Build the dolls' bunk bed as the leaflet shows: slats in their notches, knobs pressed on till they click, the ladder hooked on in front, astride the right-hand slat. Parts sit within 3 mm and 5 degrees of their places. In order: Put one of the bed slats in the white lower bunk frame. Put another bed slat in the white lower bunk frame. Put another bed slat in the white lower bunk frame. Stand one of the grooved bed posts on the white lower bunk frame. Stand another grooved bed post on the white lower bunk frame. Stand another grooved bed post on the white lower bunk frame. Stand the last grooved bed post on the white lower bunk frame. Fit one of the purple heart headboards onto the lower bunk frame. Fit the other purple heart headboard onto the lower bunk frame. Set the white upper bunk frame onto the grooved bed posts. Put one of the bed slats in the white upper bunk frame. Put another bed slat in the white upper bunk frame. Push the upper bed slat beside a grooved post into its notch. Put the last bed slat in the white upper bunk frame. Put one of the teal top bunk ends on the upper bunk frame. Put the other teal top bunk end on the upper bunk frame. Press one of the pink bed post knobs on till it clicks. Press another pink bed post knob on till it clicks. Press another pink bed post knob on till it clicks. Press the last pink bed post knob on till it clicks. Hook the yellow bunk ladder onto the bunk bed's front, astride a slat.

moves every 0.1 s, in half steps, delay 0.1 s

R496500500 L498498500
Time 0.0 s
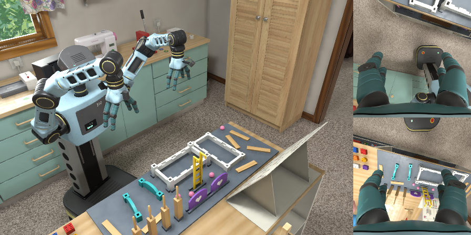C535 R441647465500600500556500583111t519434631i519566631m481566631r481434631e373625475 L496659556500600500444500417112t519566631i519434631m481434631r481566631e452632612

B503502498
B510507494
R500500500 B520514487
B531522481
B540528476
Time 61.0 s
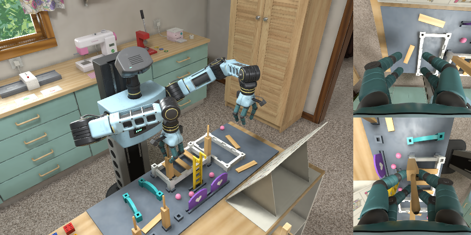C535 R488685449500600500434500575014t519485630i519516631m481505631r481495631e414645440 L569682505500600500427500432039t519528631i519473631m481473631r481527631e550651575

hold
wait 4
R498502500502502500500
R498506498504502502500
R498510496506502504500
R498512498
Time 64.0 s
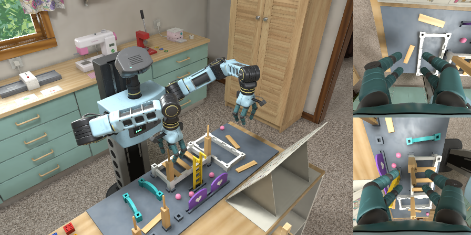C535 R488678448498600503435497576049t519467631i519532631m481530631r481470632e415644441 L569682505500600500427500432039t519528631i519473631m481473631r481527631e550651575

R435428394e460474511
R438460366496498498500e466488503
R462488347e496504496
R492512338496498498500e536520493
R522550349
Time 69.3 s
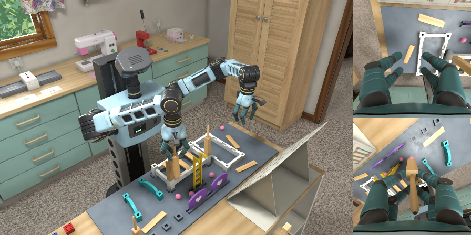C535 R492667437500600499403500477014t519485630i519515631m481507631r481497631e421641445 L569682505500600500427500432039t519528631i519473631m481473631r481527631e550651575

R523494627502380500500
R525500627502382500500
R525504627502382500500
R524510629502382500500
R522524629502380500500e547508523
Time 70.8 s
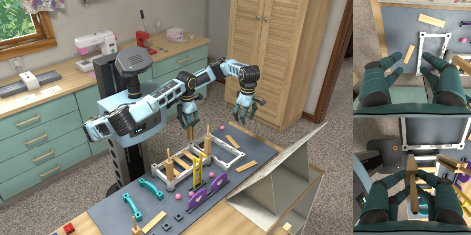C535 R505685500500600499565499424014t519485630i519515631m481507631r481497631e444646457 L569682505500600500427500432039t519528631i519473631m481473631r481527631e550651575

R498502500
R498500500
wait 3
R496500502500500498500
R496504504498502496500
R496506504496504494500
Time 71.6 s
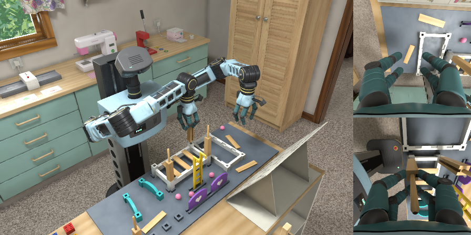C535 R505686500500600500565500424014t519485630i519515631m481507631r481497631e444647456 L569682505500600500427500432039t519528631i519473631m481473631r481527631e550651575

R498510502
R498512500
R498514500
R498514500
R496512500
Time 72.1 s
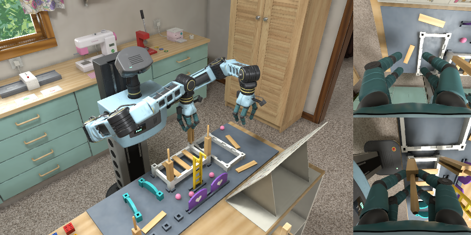C535 R505688500503600498564497423014t519485630i519515631m481507631r481497631e444647456 L569682505500600500427500432039t519528631i519473631m481473631r481527631e550651575

R496512500
R496512500
hold
R498506500
hold
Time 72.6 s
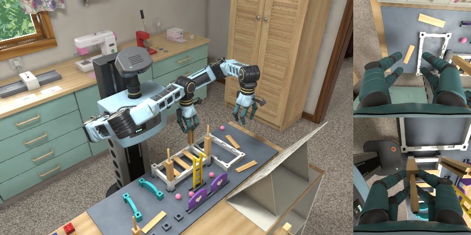C535 R505690500503600498564497423014t519485630i519515631m481507631r481497631e444648455 L569682505500600500427500432039t519528631i519473631m481473631r481527631e550651575

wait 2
Rt500514495i500475488m500478487r500523486
R498498500t500505498i500491497m500492496r500508496
Rt500499500i500501500m500501500r500499500
R496494500t500497500i500503500m500503500r500497500
R496480502t500496500i500505500m500505500r500495500e498488508
R496456500t500482500i500517499m500521500r500475499e496480514
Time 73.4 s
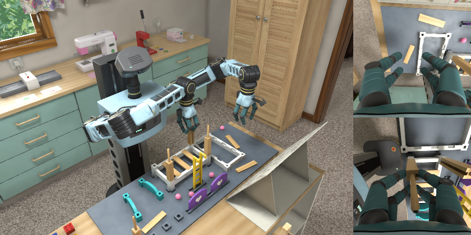C535 R505690500503600498564497423020t519482630i519518631m481510631r481494631e444648455 L569682505500600500427500432039t519528631i519473631m481473631r481527631e550651575

R498416500i500515500m500521500r500475500e495466528
R496378498500502500500t500492501i500509500m500517500e495456542
R492360486500512500500e483440552
R483362468500526502500t500502500r500496500e467432551
R472392433500552500500e447438525
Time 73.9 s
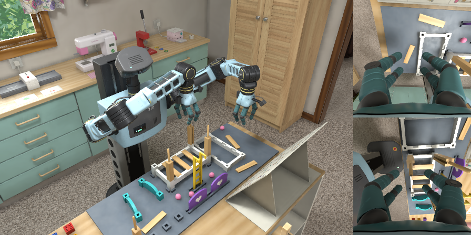C535 R505672499502600498561497421048t519468631i519532631m481531631r481469631e442641460 L569682505500600500427500432039t519528631i519473631m481473631r481527631e550651575

R459428401500578500500e436456492
R450462373500598500500
R444482356500610500500
R442492350500614500500
R440498348500616502500
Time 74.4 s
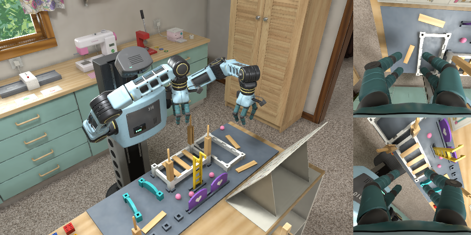C535 R497660478501600498509498400047t519468631i519532631m481532631r481468631e430633459 L569682505500600500427500432039t519528631i519473631m481473631r481527631e550651575

R440500348500618502500e433502460
R440502348500618502500
R442506348498618500500
R442514348498618500500
R440532346498618500500
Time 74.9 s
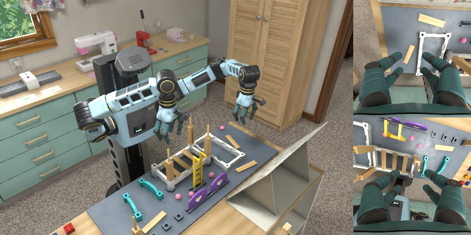C535 R486660448500600500435499424047t519468631i519532631m481532631r481468631e416634450 L569682505500600500427500432039t519528631i519473631m481473631r481527631e550651576

R440550346500618500500e457524467
R440568346500618500500e459528467
R442578346498618500500
R440584348498618500500
R442588348498618500500
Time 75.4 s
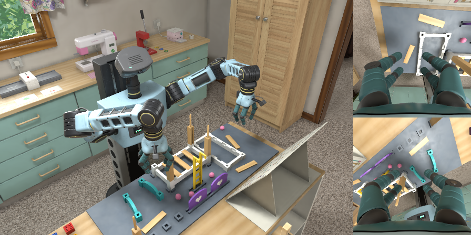C535 R475671418500600501400500494047t519468631i519532631m481532631r481468631e407639444 L569682505500600500427500432039t519528631i519473631m481473631r481527631e550651575

R442588350498616500500
R444588354496612502500
R451586377496596502500
R463580403496576502500
R476564441496548500500
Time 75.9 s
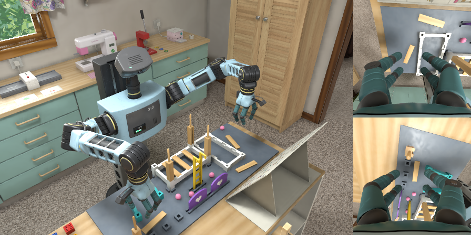C535 R464688390500600502423499564047t519468631i519532631m481532631r481468631e405647437 L569682505500600500427500432039t519528631i519473631m481473631r481527631e550651576

R487546470
R494528490
hold
hold
R498500502500500500500
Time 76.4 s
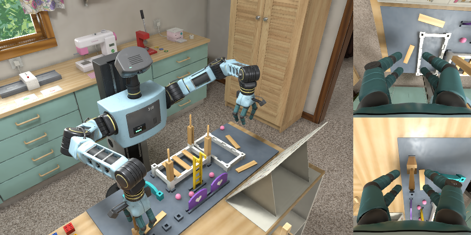C535 R462696384500600500434500575047t519468631i519532631m481532631r481468631e405651435 L569682505500600500427500432039t519528631i519473631m481473631r481527631e550651576

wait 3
R500508500500502500500t500505500i500495500m500495500r500505500
R498516500
R498526500t500505500i500495500m500495500r500505500e496518490
R498530500t500505500i500495500m500495500r500506500e492522490
R498528502t500505500i500495500m500495500r500506500e492524488
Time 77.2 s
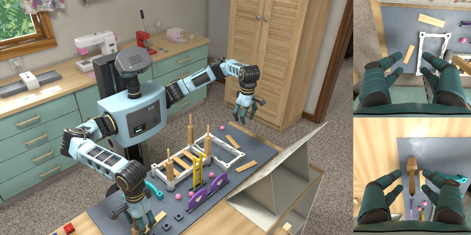C535 R462698384500600501434500576038t519473631i519528631m481528631r481472631e405652434 L569682505500600500427500432039t519528631i519473631m481473631r481527631e550651575

R498522502t500505500i500495500m500494500r500506500e494520490
R498514502t500504500i500495500m500495500r500506500
Rt500504500i500495500m500495500r500506500
Rt500504500i500495500m500495500r500506500
Rt500504500i500495500m500495500r500506500
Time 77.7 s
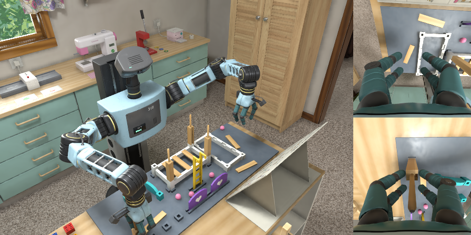C535 R462702384500600500435500576024t519480631i519521631m481520631r481481631e403655432 L569682505500600500427500432039t519528631i519473631m481473631r481527631e550651576

Rt500504500i500495500m500495500r500506500
Rt500499500i500499500m500495500r500506500
Rt500499500m500495500r500506500
Rm500495500r500506500
Rm500495500r500506500
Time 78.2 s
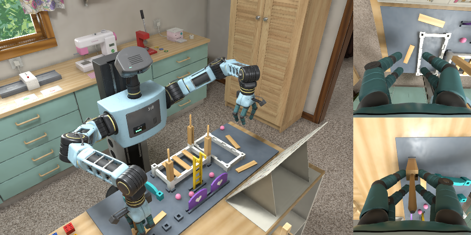C535 R462702384500600500435500576020t519482631i519518632m481513631r481490632e403655432 L569682505500600500427500432039t519528631i519473631m481473631r481527631e550651576

Rm500495500
Rm500495500
Rt500504499i500493498m500494498r500506497
Rt500512495i500481492m500483491r500518490
Rt500519491i500471485m500474483r500528481
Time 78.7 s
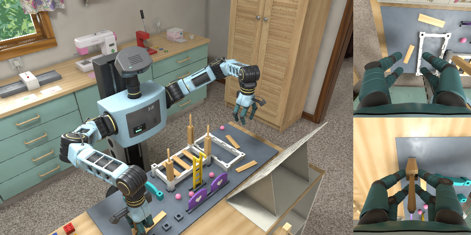C535 R462702384500600500435500576018t519482631i519516631m481507631r481495631e403655432 L569682505500600500427500432039t519528631i519473631m481473631r481527631e550651576

R498494502t500521490i500469483m500472480r500530479
R498488502t500519491m500472481
R500474502
R500458502
R500442508500494500500
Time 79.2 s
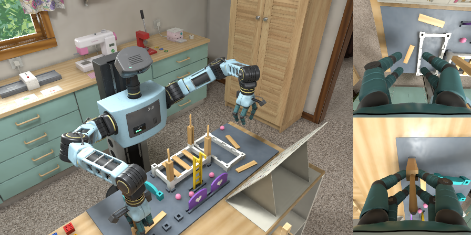C535 R462700384500600501435500576015t519484630i519515631m481506630r481496631e403655433 L569682505500600500427500432039t519528631i519473631m481473631r481527631e550651576

R500432518500482500500
R499430538500460500500
R498434562500432500500
R500446584500408500500
R499462598500392500500
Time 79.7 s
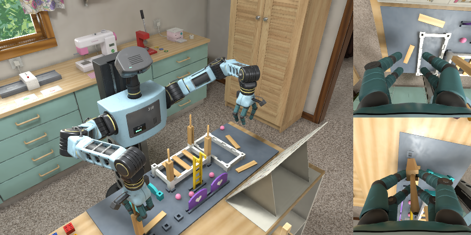C535 R462688390500600500419500558015t519484630i519515631m481506630r481496631e403651435 L569682505500600500427500432039t519528631i519473631m481473631r481527631e550651576

R499476606500382500500e454490509
R499488610500378500500
R499494612502378500500
R499498612502378502500
R499500610502378502500
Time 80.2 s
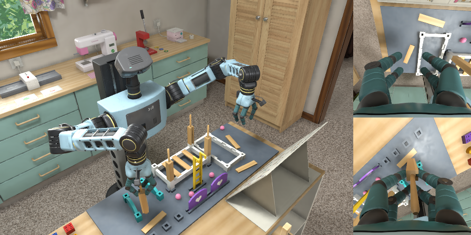C535 R462684410500600499402500482014t519484630i519515631m481506630r481496631e394649436 L569682505500600500427500432039t519528631i519473631m481473631r481527631e550651575

R499500610502376502500e482502502
R499500610502376500500e486502502
R499500610502376500500e492500502
R499500610502376500500e498500500
R501500610502378500500
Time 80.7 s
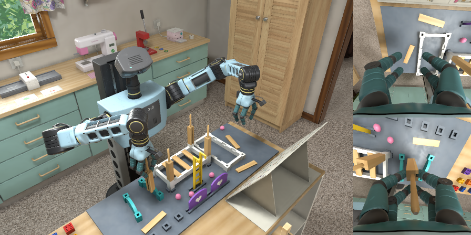C535 R463684432500600499448499415014t519484630i519515631m481506630r481496631e389650436 L569682505500600500427500432039t519528631i519473631m481473631r481527631e550651575

R501500610502378502500
R501500612504378502500
R499500608504380502500e522496499
R499502604504384500500e524494501
R500502588502400500500
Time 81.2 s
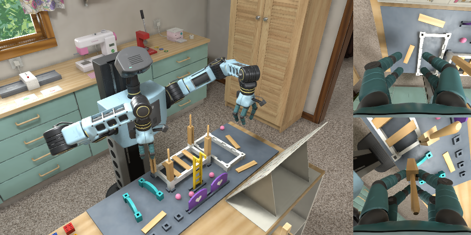C535 R463684453500600499528499404014t519485630i519515631m481506630r481496631e391650436 L569682505500600500427500432039t519528631i519473631m481473631r481527631e550651575

R498504568502424500500
R499506544502452500500
R497512522
R498512510502490500500
hold
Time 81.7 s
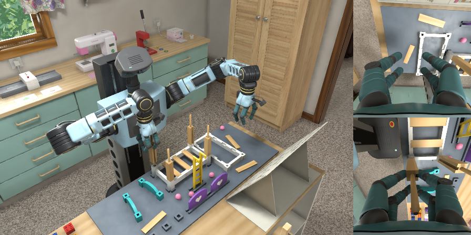C535 R463685464500600499565499424014t519485630i519515631m481506630r481496631e395649436 L569682505500600500427500432039t519528631i519473631m481473631r481527631e550651575

R498504502
hold
hold
Rt500518493i500469482
hold
hold
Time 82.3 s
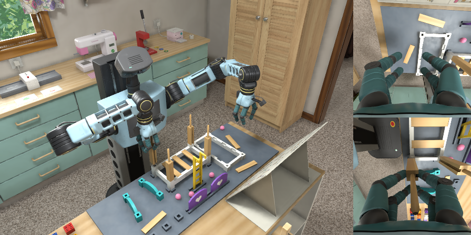C535 R463686464500600500565500424015t519484630i519515631m481506630r481496631e395649436 L569682505500600500427500432039t519528631i519473631m481473631r481527631e550651575

R498502502498500498500
R498504502496502496500
R498508504494502496500
R498510502
R498514502
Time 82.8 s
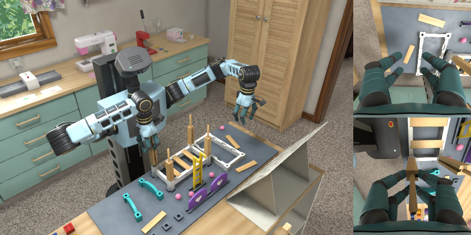C535 R463687464502600498565497424015t519484630i519515631m481506630r481496631e394650436 L569682505500600500427500432039t519528631i519473631m481473631r481527631e550651575

R498514502
R498514502
R498514502
R498512500
R498512500
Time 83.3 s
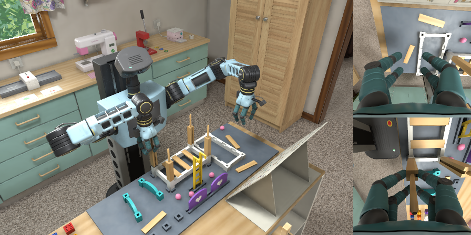C535 R463690464502600497565496424015t519484630i519515631m481506630r481496631e394650435 L569682505500600500427500432039t519528631i519473631m481473631r481527631e550651575

R498508500
hold
hold
hold
Rt500509497i500483493m500485492r500516492 L488504486500488500500t500497499i500503499m500503499r500496499
Rt500501500i500501500m500501500r500501500 L477512463500472500500t500492498i500512498m500511498r500488497
